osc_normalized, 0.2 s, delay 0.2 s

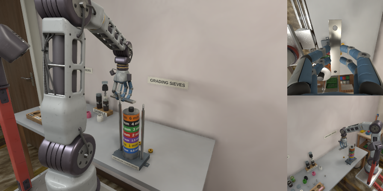R 675 86 305, 0 1 -100, 100 -10 0, 23, tips 19 -18 146, 18 20 146, -18 20 146, -18 -19 146. Base. Camera 6 -414 599, 83 46 -32, 49 -87 3

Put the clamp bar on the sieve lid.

[-0.161, -0.210, 0.107, 0.001, 0.000, 0.040, 0.88, 0.000, 0.000, 0.000, 0.000, 0.000, 0.000, 0.000, 0.000, 0.000, 0.000, 0.000, 0.000, 0.000, 0.000, 0.000]
